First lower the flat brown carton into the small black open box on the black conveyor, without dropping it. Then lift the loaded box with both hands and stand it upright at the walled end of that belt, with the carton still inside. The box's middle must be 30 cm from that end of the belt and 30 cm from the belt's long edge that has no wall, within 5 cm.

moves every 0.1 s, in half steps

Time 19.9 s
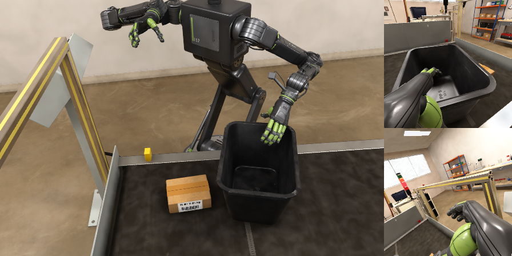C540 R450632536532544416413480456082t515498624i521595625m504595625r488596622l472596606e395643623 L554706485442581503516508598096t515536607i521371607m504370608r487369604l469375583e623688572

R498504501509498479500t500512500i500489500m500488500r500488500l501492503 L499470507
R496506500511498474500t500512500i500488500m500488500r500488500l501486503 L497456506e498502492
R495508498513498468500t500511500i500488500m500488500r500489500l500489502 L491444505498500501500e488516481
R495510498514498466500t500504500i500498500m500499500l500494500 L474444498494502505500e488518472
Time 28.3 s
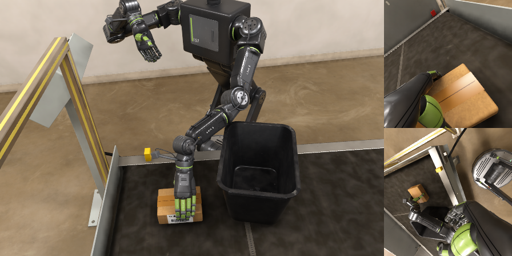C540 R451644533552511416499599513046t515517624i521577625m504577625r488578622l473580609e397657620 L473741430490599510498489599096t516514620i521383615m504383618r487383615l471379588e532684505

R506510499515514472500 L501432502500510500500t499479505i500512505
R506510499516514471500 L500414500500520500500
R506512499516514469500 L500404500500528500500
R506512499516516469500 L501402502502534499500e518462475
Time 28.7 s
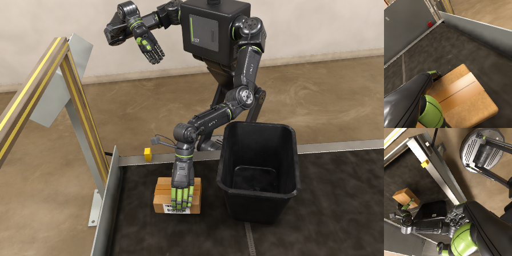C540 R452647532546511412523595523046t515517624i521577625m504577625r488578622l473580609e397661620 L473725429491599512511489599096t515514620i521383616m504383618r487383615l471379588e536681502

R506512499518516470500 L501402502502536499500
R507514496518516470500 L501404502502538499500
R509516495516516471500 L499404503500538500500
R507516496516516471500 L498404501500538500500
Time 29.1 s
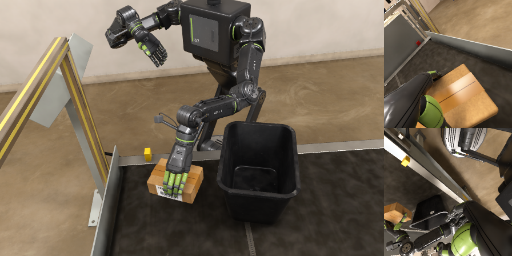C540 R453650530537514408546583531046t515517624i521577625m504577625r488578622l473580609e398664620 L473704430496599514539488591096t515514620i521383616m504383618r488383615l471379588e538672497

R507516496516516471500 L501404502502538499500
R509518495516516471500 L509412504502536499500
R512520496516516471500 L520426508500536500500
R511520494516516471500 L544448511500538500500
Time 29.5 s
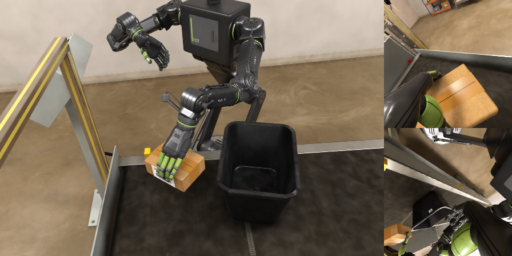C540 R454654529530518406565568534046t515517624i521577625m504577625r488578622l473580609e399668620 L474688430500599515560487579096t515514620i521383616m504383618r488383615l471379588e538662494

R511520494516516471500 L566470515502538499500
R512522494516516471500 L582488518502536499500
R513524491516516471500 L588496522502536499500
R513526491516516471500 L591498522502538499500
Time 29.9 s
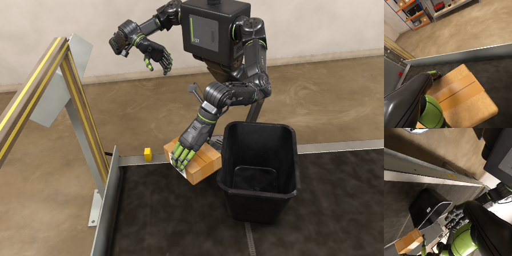C540 R456660527522526406584544531046t515517624i521577625m504577625r488578622l473580609e401673620 L492683433506599515582487556096t515514620i521383616m504383618r488383615l471379588e551664492

R513528491516518471500 L588496522502538499500i500510504m501508502r500504502
R513528491515518472500 L588496522502536499500
R513528491515518472500 L589498523502536499500
R515532490516518471500 L591498522502538499500
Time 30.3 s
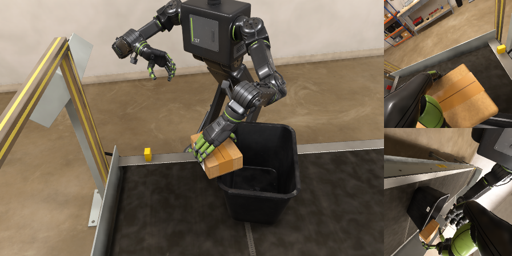C540 R459667524516532407594524524046t515517624i521577625m504577625r488578622l473580609e403679621 L509683437510599513593486533096t515514620i521383616m504384618r488383615l471379588e564666493

R515534490515518472500 L591498522502536499500
R517534489515518472500 L591496522502536499500e553490506
R519534488515520472500 L588496522502538499500e559478510
R519536488514520470500 L586496523502536499500e559472510
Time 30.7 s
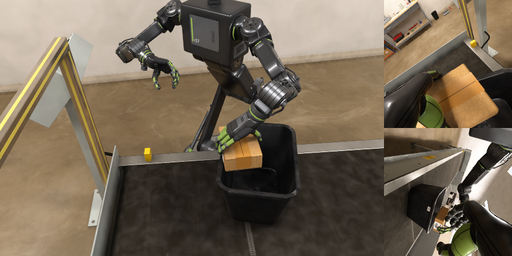C540 R463676520510542410599498510046t515517624i521577625m504577625r488578622l473580609e407685621 L531683442514599510599486501096t515514620i521383616m504384618r488383615l471379588e577664495

R519538488514520470500 L579496522502532499500e553472511
R519540488513520473500 L558498517501524497500e538474507
R519538488513520473500 L538496512502516499500e521482505
R517534489512520476500 L517496507
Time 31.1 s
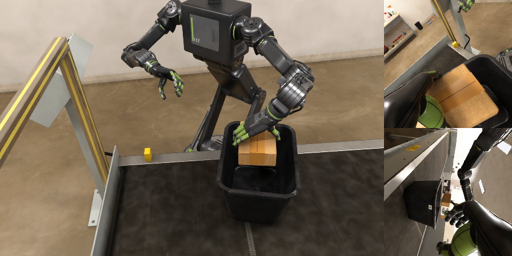C540 R467684518507549413598479496046t515517624i521577625m504577625r488578622l473580609e412692622 L544683445516598507597485483096t515514620i521383616m504384618r488383615l471379588e586659497

R515530490509516479500
R511520494506512486500
R506510499503508492500
R504502503
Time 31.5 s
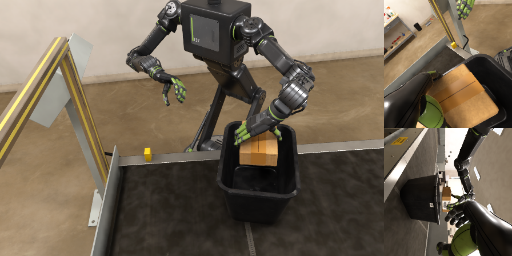C540 R469691515504554416592466482046t515517624i521577625m504577625r488578622l473580609e416698622 L545683445516598508597485482096t515514620i521383616m504384618r488383615l471379588e586659497

R501498502
hold
Lt500479504i499510504m500509502
hold
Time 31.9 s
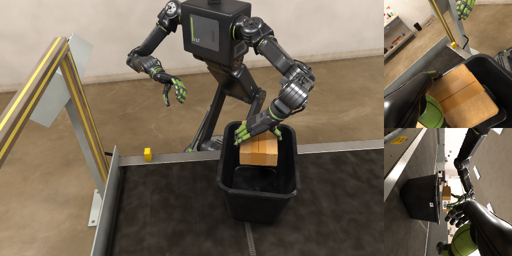C540 R470691515504554416592466482046t515517624i521577625m504577625r488578622l473580609e417698622 L545683445516598508597485482096t515514620i521383616m504384618r488383615l471379588e586659497

hold
L498494505
R498498505
hold
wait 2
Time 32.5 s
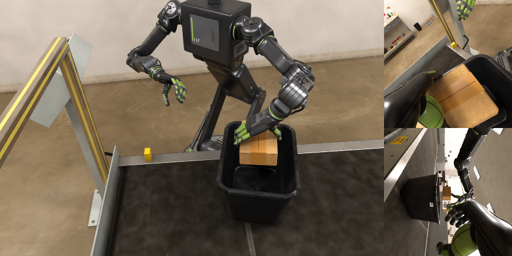C540 R469691515504554416592466482046t515517624i521577625m504577625r488578622l473580609e417698622 L545683445516598508597485482096t515514620i521383616m504384618r487383615l471379588e586659497

L500508504
L501524506497502499500
L501548506
L501568506498502501500
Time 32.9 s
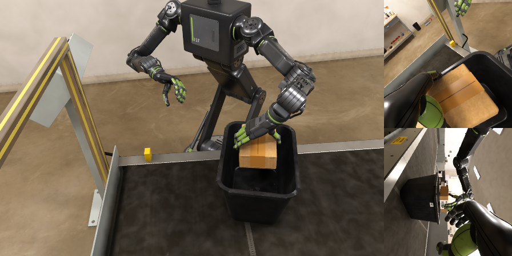C540 R469691515504554416592466482046t515517624i521577625m504577625r488578622l473580609e417698622 L545689446517598507597485481096t515514620i521383616m504384618r487383615l471379588e588661499

L501582506
L501588506496500502500
L501592506
L502592504
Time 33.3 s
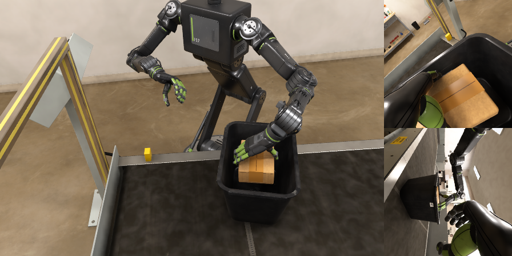C540 R469691515504554416592466482046t515517624i521577625m504577625r488578622l473580609e417698622 L545707446516599505597485481096t515514620i521383616m504384618r487383615l471379588e591668502

L500594504
L500592504
L500586504
L500576504
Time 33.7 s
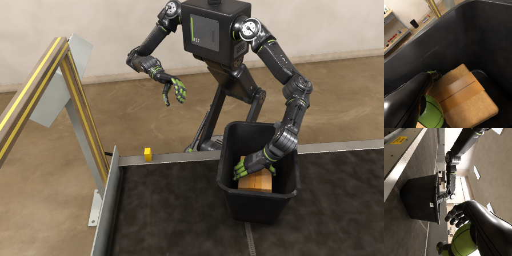C540 R469691515504554416592466482046t515517624i521577625m504577625r488578622l473580609e417698622 L545730446516599506597486481096t515514620i521383616m504384618r487383615l471379588e589675504

L499558503t499480505i500509504r501504501
L499542503
L499526503
L502518504r501502501
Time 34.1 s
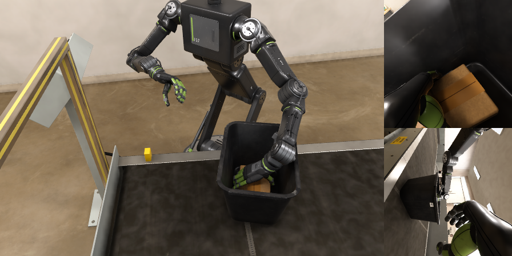C540 R469691515504554416592466482046t515517624i521577625m504577625r488578622l473580609e417698622 L545742446516599506597486481096t515515620i521383616m504384618r488384615l471379588e586680504

L499510503
L500510504t498484504i500507503m500506502r500501501
L500510504t500495502i500502501m500502501r500501500
Lt500501499i500499499m500499499r500499499l500499499
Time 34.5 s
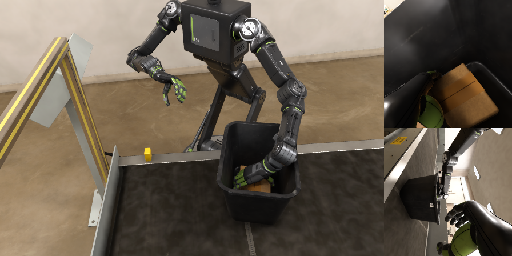C540 R469691516504554416592466482046t515517624i521577625m504577625r488578622l473580609e417698622 L545742446514599505597487481096t514515620i521383616m504384618r488383615l471379588e585680504

Lt500502499i500497498m500497498r500497498l499497497
Lt502504498i500495496m500495496r500495496l499497497
Lt499509495i500492494m500493495r500493495l499498497
Lt497510493l500501501
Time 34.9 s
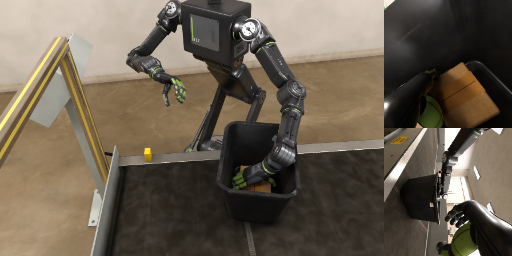C540 R469691515504554416592466482046t515517624i521577625m504577625r488578622l473580609e417698622 L545744446515599505597486481096t515523616i521376611m504378614r488378611l470376585e585680505

Lt498509493i500499500m500496498r499496498l501502503
Lt501504497
hold
L499496503
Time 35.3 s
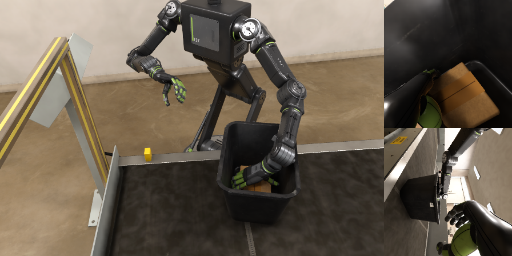C540 R469691515504554416592466482046t515517624i521577625m504577625r488578622l473580609e417698622 L545744446516599505597486481096t514532610i521375611m504375612r487374609l471379588e585680505

hold
Li500499500
hold
L501490502
L501478502e506488495
L499458503e515480494
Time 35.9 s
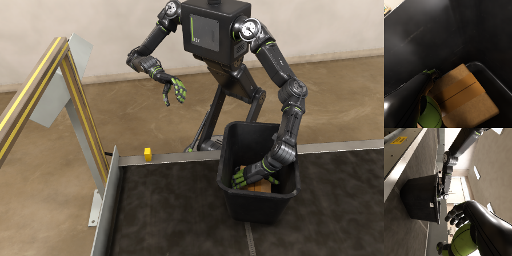C540 R469691515504554416592466482046t515517624i521577625m504577625r488578622l473580609e417698622 L546741446516599505597486481096t515532611i521374611m504374612r487374609l471379589e586679504

L499440503t500497503i500507505m500505505r500506505l501506506
L499422503t500490507i500513509m500511509r500512509l501511510
L499408503t500489507i500512509m500512509r500513509l501512510
L499398503t500491505i500512508m500513508r500513508l500511508
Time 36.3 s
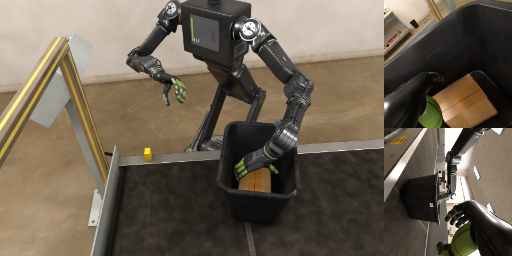C540 R469691515504554416592466482046t515517624i521577625m504577625r488578622l473580609e416698622 L545723446516599505597486481096t515522618i521386620m504386621r487387618l472391599e590673504

L499392503i500513506m500513505r500513504l500510506
L501394502502496499500t500497502i500515504m500513503r500513502l500510506
L502398499503492496500t500495503i500512502m500512501r500512501
L504412498503484492500t500493503i500513500m500512500r500513500
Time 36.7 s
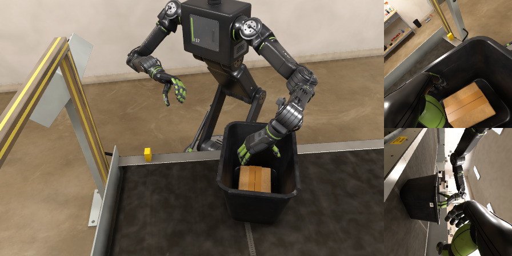C540 R469691515504554416592466482046t515517624i521577625m504577625r488578622l473580609e416698622 L546701446517598507598484485096t515516621i521404625m504402625r487403622l472402606e592666501

L505428497503476489500t500488504i500512500m500512500r500512500l501509504
L506450495504470487500t500488502i500512500m500512500r500512500l501510503
L508468494504466487500t500489501i500512500m500512500r500512500l500511502
L508484494502464487500t500487500i500505500m500510500r500505500
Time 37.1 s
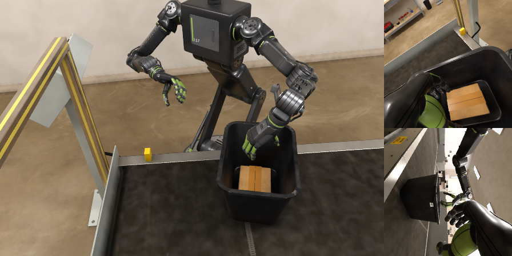C540 R469691515504554416592466482046t515517624i521577625m504577625r488578622l473580609e416698622 L548692444524596515596475508066t515501624i521420625m504418625r487419622l473415609e590662500

L511492494502466487500t500488500i500504500m500505500r500504500l500505500
L511496494502466487500t500488500m500503500r500502500l500505500
L511496494501464488500t500499500i500501500
L511496494499464489500t501490499i500507499m500504499
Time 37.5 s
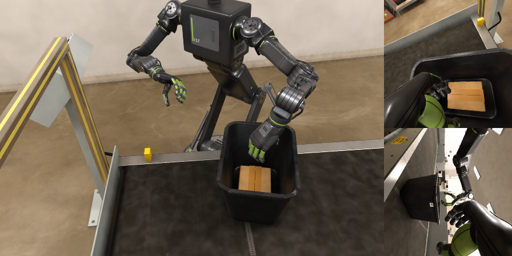C540 R469691515504554416592466482046t515517624i521577625m504577625r488578622l473580609e416698622 L550691443527594522590467529052t515490624i521422625m505422625r487422622l473420609e591661500

L511496494499464489500t500495500i500501500m499500500
L509496495500464491500t500495500i500499500
L509496495498464492500
L511496494496464493500
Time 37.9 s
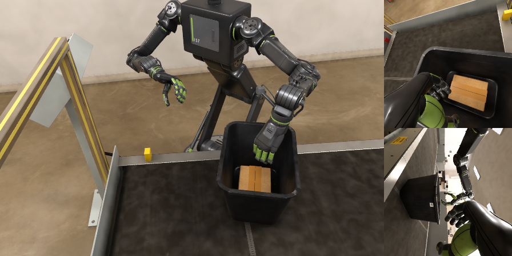C540 R469691515504554416592466482046t515517624i521577625m504577625r488578622l473580609e416698622 L552691441527592530575461553046t515484624i521423625m504423625r487422622l473420609e592660500

L513494495496462493500e511492503
L513494495496462493500e512490505
L511494494495464496500
L511496494495464496500
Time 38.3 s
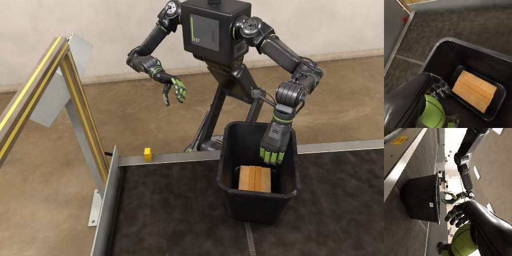C540 R469691515504554416592466482046t515517624i521577625m504577625r488578622l473580609e417698622 L555691439521591535553460575046t515484624i521423625m504422625r487422622l473420609e595658501

L512496496494464497500
L512494496494464497500
L512494496492462497500
L512494496492462497500
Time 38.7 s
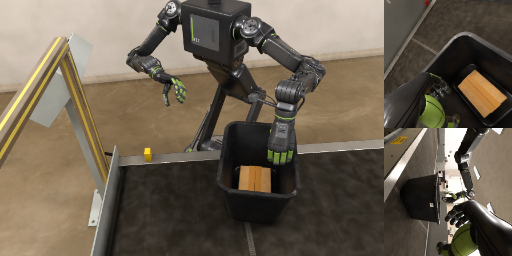C540 R469691515504554416592466482046t515517624i521577625m504577625r488578622l473580609e417698622 L557690438513593535528463589046t515484624i521423625m504422625r487422622l473420609e598658503

L512494498492464497500
L514494497491464500500
L514494497489464501500
L512496498489464501500
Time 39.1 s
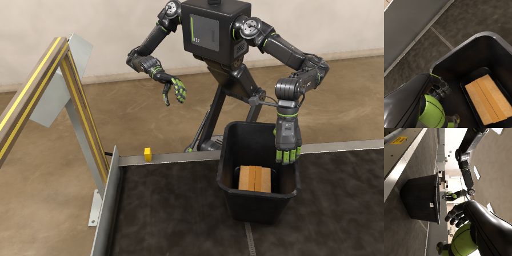C540 R469691515504554416592466482046t515517624i521577625m504577625r488578622l473580609e417698622 L560690437504595530503469595046t515484624i521423625m504422625r487422622l473420609e601656505

L512494498489464501500
L512494498488464502500
L511494499486466503500
L511496499486466503500
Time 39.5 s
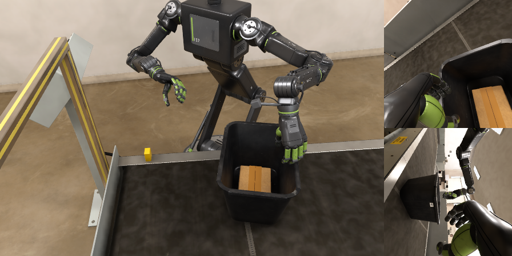C540 R469691515504554416592466482046t515517624i521577625m504577625r488578622l473580609e417698622 L562689435495598521477478595046t515484624i521423625m504422625r487422622l473420609e605654507

L512496498486466503500
L512498498485466506500
L512498498485466506500
L512498498485466506500
